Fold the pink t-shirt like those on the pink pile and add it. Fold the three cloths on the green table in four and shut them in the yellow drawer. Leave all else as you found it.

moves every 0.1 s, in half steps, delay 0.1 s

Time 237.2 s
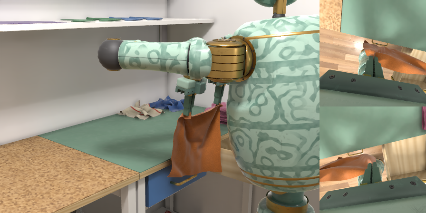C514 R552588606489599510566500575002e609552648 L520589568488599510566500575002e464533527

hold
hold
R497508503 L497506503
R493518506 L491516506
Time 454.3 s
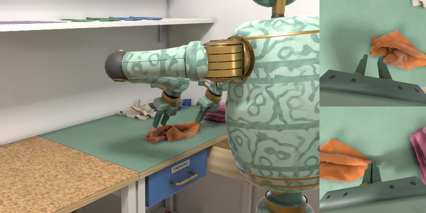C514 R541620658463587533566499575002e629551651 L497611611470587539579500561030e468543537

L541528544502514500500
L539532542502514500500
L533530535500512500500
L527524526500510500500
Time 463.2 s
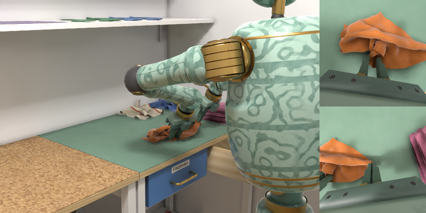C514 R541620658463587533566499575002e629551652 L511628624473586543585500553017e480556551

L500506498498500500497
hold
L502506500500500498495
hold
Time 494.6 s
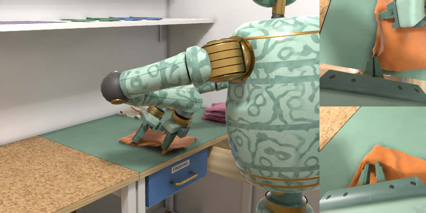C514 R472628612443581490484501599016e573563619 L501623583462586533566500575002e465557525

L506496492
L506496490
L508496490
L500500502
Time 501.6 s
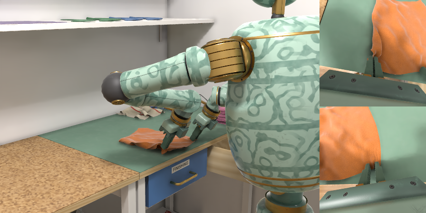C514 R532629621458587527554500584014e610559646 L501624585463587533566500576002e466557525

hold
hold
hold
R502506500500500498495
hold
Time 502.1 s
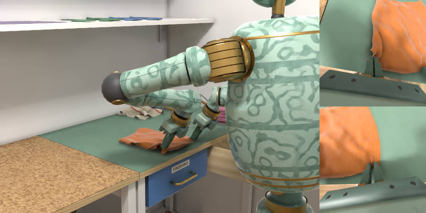C514 R532629621458586527554500584002e610559646 L501624585463587533566500576002e466557525

R502504500
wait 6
R500506500
hold
R502504500
hold
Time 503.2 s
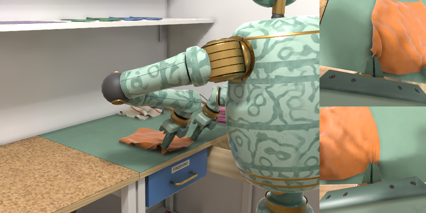C514 R532629621458587527554500584002e610559646 L501624585463587533566500576002e466557525

hold
hold
hold
hold
R502506500
hold
hold
R502504500
hold
hold
hold
hold
R500506500
hold
hold
R502504500
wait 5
R502506500
hold
hold
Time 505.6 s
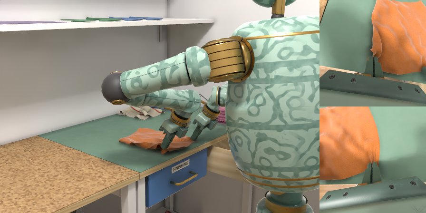C514 R532629621458587527554500584002e610559646 L501624585463587533566500576002e466557525

R502504500
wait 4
R502506500
hold
hold
R502504500
hold
hold
hold
R500506500
hold
R502504500
hold
hold
hold
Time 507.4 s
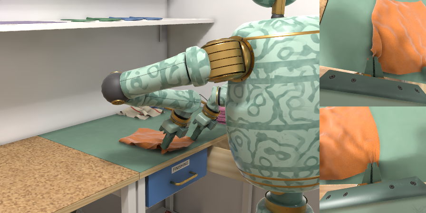C514 R532629621458587527554500584002e610559646 L501624585463587533566500576002e466557525

R502494500500504500500 L500492500
R500480502498506500500 L500482500
R499462502498510500500 L500472500
R500450502500512500500 L502466501
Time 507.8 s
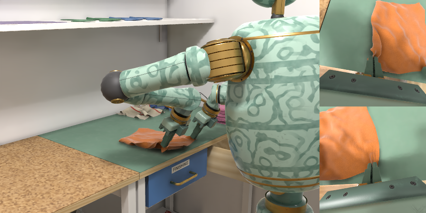C514 R532624621459587528558501581002e610558647 L500621586463587533566500575002e465555525

R500448502500512500500 L502462501
R500446502500512500500 L502460501
R502446501500510500500 L502458500
R502446500500508498500e489460507 L500456500
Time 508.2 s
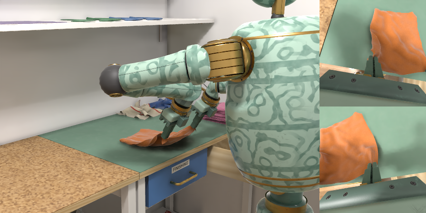C514 R532613622462587532565501576002e609551648 L501612586463587533566500575002e464550526

R500448502e491458506 L500454500
R500448500 L502452500498500500500
R502446501 L502450500
R504446499498500499500 L501448498498502499500
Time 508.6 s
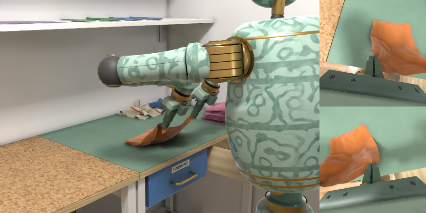C514 R532601622463587532566500575002e608543649 L501601586463587532566500575002e463543527

R504450499 L501446498
R502450500 L501446498500500498500
R504450499500500498500 L504448499
R504450499 L504448499498500499500
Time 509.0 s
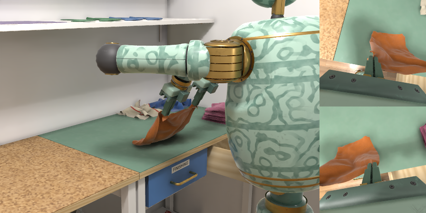C514 R533590622464588531566500575002e608535650 L502590585464588532566500575002e462534527

R504448499500500498500 L504446499
R503448497 L503446497
R503448497 L503448497
R503446497498502499500 L503448497
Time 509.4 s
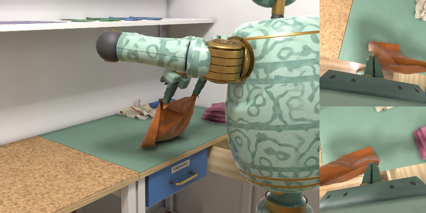C514 R534581621465588531566500575002e609528650 L502580585465588531566500575002e463526526

R505448497 L503448497498500499500
R505446497 L505446497
R507446494 L507448494
R507448494 L507448494
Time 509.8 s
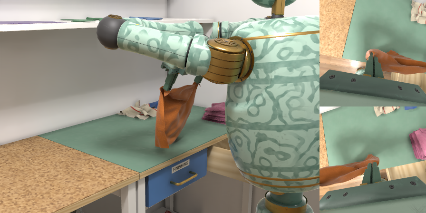C514 R535569621465589530566500575002e610519649 L503568584465589530566500575002e464517525

R507448496500500498500 L507448494
R507450496 L507450494
R507458496 L505458495
R505470497 L503470495500500498500e502488493
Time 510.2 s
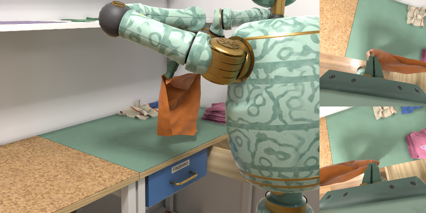C514 R537557620466589530566500575002e612509647 L505556583465589530566500575002e466506522

R501484498 L501486498
hold
L502500500
hold
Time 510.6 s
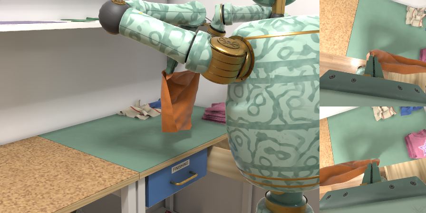C514 R537555620466589530566500575002e613508647 L505555583466589530566500575002e466506522

hold
hold
hold
hold
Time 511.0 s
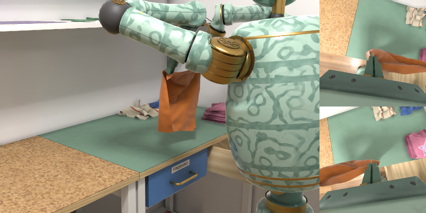C514 R537555620466589530566500575002e613508647 L505554583466589530566500575002e466506522

hold
hold
hold
hold
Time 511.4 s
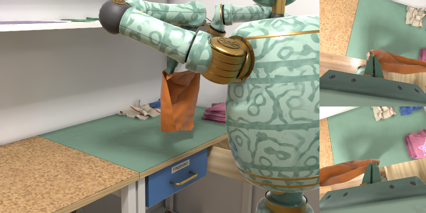C514 R537555620466589530566500575002e613508647 L505554583466589530566500575002e466506522

hold
hold
R511500493498500499500 L506498492498500499500
R519500485495500495500 L516500482495500495500
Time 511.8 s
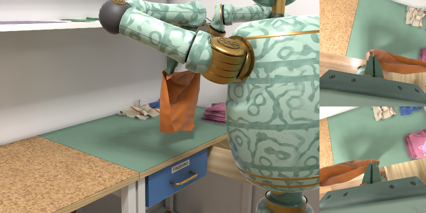C514 R537555619467590529566500575002e613508647 L505554582467589530566500575002e466506522

R529500477492500492500e506494499 L526500473492500492500
R536502469491498490500e508494500 L531502468489498490500
R540504468491498488500 L535504465489498488500
R540506468489500486500 L536508463489500486500
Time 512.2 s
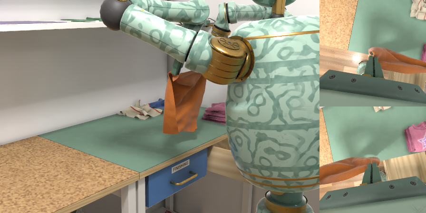C514 R543556614472593524566500575002e614507647 L511555577472593524565500576002e467504522

R538510468486500483500 L534512463486500483500
R536514471485500481500 L531516466483500481500
R526524481488500484500 L523526476486500485500
R516534490491500488500 L513536487489500490500e488532509
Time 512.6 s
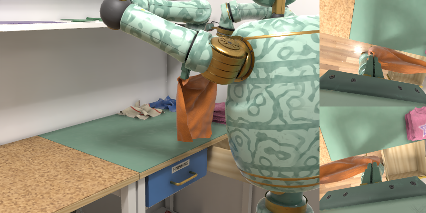C514 R552559607484598514566500575002e615505646 L518559569485598514565500576002e467504521

R509542496494500493500 L506542492
R504546499 L501546496496502499500
R502546500500500498500 L501546496
R502546500e490536509 L501546496500500500500e498516507
